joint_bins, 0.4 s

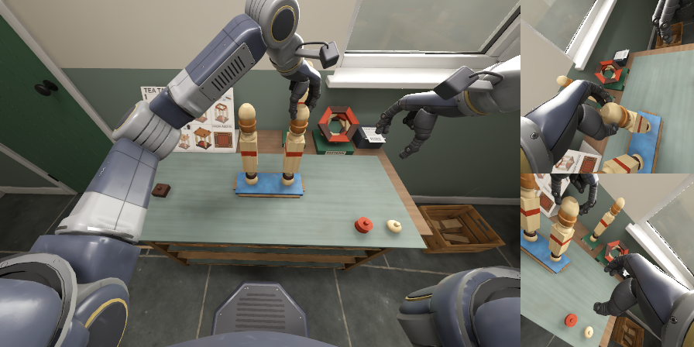R joints 74 92 -47 110 89 -96 27, 424 -295 371, 0 0 -100, 99 15 0, 67, tips 15 6 124, 24 88 126, 6 88 125, -10 40 66, -22 39 60. L joints 1 95 -57 66 70 -86 16, 545 -99 368, 0 -1 -100, -71 71 0, 41, tips 15 -18 124, 24 -74 125, 6 -74 125, -10 -43 56, -22 -42 51. Torso joints 559. Base. Camera 109 0 634, 62 2 -78, 3 -100 0

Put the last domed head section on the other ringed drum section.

128 128 128 128 128 128 128 178 128 128 128 128 128 128 128 128 128 128 128 128 128 128 128 127 131 129 125 129 126 127 144 128 135 128 128 120 128 128 120 128 128 129 131 128 130 130 128 128 128 128
